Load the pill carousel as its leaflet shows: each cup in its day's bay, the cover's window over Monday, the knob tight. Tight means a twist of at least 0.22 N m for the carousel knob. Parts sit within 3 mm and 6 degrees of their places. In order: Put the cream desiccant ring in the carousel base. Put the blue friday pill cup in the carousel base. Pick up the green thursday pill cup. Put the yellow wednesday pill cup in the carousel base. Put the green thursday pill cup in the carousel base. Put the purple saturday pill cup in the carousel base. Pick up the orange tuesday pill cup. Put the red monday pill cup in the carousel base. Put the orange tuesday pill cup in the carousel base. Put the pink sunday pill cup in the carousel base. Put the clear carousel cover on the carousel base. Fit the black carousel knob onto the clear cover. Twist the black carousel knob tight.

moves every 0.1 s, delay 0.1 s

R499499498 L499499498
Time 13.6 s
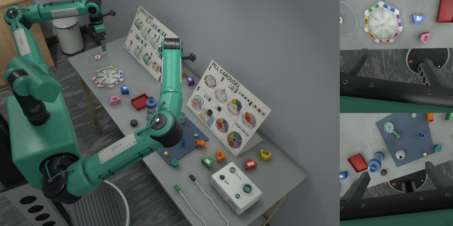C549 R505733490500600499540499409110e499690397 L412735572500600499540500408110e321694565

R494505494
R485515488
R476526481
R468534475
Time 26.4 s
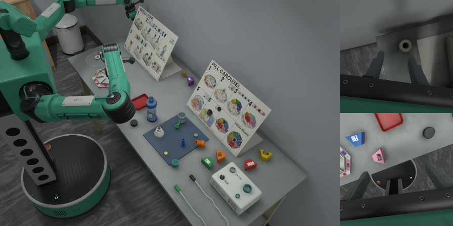C549 R436764522500600500539500408110e456701432 L449792706532594506521499402048e345730668

L509512493500498501500
L509514492
L509515491500499500500
L508515491
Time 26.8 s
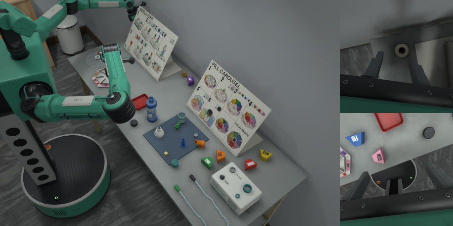C549 R436764522500600500539500408110e456701432 L453798704531595507523499403051e349732667

R499499499 L507516494
L505517498
L504513500
L502508500
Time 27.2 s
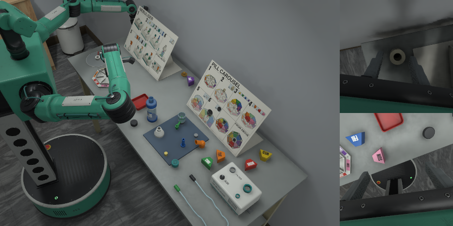C549 R436764523500600500539500408110e456701432 L456805703531595507523499403051e353736665

L501502499
hold
hold
L499499499501500500468
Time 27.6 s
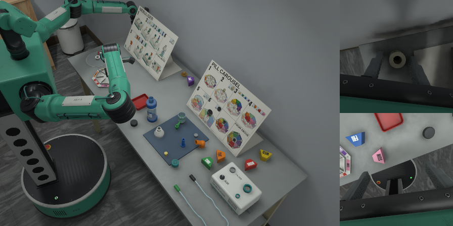C549 R436764522500600500539500408110e456701432 L456806703531595507523499403051e353737665

hold
hold
hold
hold
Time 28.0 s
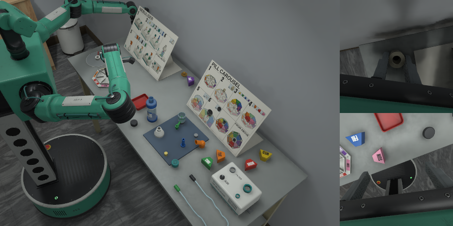C549 R436764522500600500539500408110e456701432 L456806703531595507523500403029e353736665

hold
L495487498
L490474499e491486505
L485464505e486482505
L482463511499501499500
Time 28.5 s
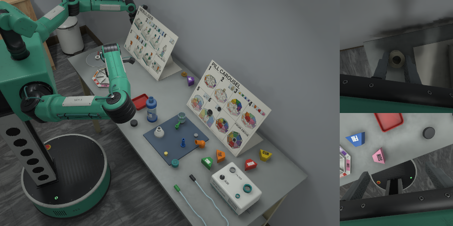C549 R436764522500600500539500408110e456702432 L452796704532595508523500403029e348732667

L485470510
L489481506499501500500
L495491501
hold
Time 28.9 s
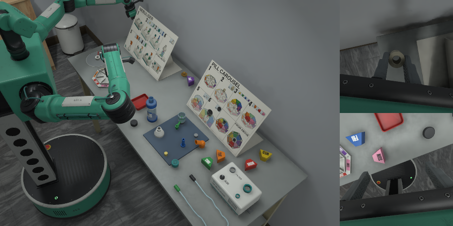C549 R436764523500600500539500408110e456702432 L448789707532594506522499402029e344729668

hold
hold
L488497488501505500500
L475496476501510500500
